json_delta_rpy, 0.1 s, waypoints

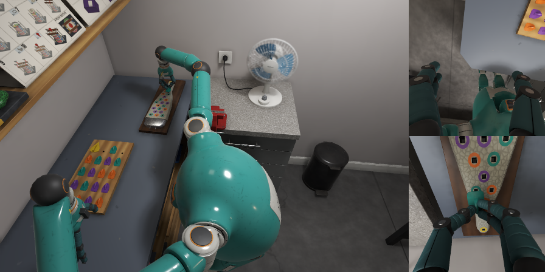R 262 -785 100, -2 -11 -99, 98 -17 0, 1, tips 0 -9 146, 12 9 147, -12 9 147. L 400 189 282, 0 0 -100, 0 -100 0, 126, tips 0 75 145, 12 -74 147, -12 -74 147. Base. Camera 53 495 1002, 0 -69 -73, -100 2 -2

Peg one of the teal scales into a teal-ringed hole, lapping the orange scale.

{"right": {"position": {"x": 0.0, "y": 0.1, "z": -7.0}, "grip": 0.00, "thumb": {"thumb_x": 0.0, "thumb_y": 5.0, "thumb_z": -2.5}, "index": {"index_x": 0.0, "index_y": -4.5, "index_z": -1.6}, "middle": {"middle_x": 0.0, "middle_y": -4.0, "middle_z": -1.8}}, "left": {"position": {"x": -0.2, "y": -0.2, "z": 0.7}, "rotation": {"roll": 0.0, "pitch": 0.1, "yaw": 0.1}}, "base": {"forward": 0.0, "left": 0.3, "turn_left": 0.0}}
